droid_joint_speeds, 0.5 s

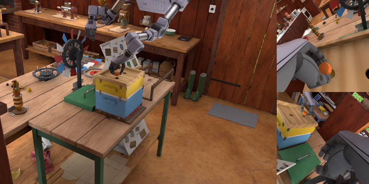R joints -7 38 133 43 -73 -1, 430 -300 407, 9 5 -99, 87 48 10, 22, tips 15 28 124, 22 65 125, 5 65 125, -11 40 66, -27 37 59. L joints 44 -12 51 23 -72 -56, 656 55 304, 2 -4 -100, -50 86 -4, 28, tips 15 -26 124, 22 -69 126, 5 -69 125, -12 -42 57, -28 -39 51. Torso joints 788. Base. Camera 1976 842 962, -80 -38 -46, -46 88 8

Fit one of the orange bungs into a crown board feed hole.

[0.00, 0.00, 0.00, 0.00, 0.00, 0.00, 0.78, 0.000, 0.000, 0.000, 0.000, 0.000, 0.000, 0.000, 0.000, 0.000, 0.000, 0.000, 0.000, 0.000, 0.000, 0.000, 0.00, 0.02, -0.11, 0.04, 0.10, -0.06, 0.86, 0.000, 0.000, 0.000, 0.000, 0.000, 0.000, 0.000, 0.000, 0.000, 0.000, 0.000, 0.000, 0.000, 0.000, 0.000, 0.000, 0.000, 0.000, 0.000]
